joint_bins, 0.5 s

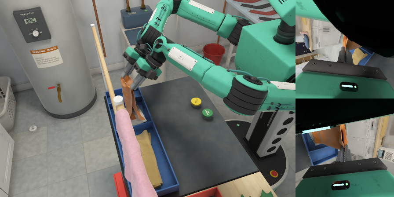R joints 112 38 -100 99 73 -63 -33, 722 -144 244, 67 15 -72, 71 13 69, 4. L joints 115 8 -101 85 72 -79 -2, 702 -53 250, 69 6 -73, -72 -11 -69, 3. Torso joints 503. Base. Camera 828 675 923, -17 -68 -71, -96 29 -5

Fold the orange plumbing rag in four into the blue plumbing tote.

121 122 125 120 119 128 139 14 118 130 127 120 124 142 113 12 128 128 128 128
